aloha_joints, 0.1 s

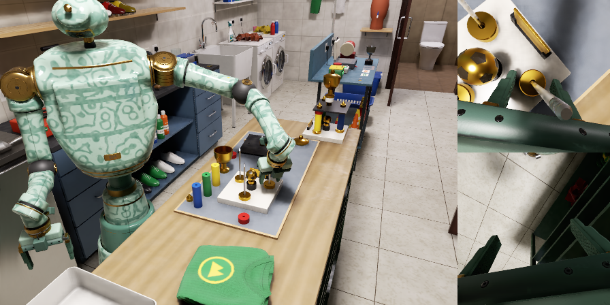R joints 6 2 -3 99 47 -127 49, 374 -235 806, 0 0 -100, 0 100 0, 110. L joints 61 63 -76 66 122 -120 37, 367 535 926, -45 5 -89, 10 99 0, 54. Torso joints 416. Base. Camera 1295 78 1581, -84 27 -46, 32 95 -3
[1.069, 1.103, -1.324, 1.154, 2.128, -2.087, 0.653, 0.49, 0.109, 0.040, -0.058, 1.732, 0.829, -2.214, 0.851, 1.00, 0.416, 0.000, 0.000, 0.000]

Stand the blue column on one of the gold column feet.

[1.160, 1.165, -1.336, 1.246, 2.241, -2.228, 0.767, 0.49, 0.109, 0.040, -0.058, 1.732, 0.829, -2.214, 0.850, 1.00, 0.416, 0.000, 0.000, 0.000]
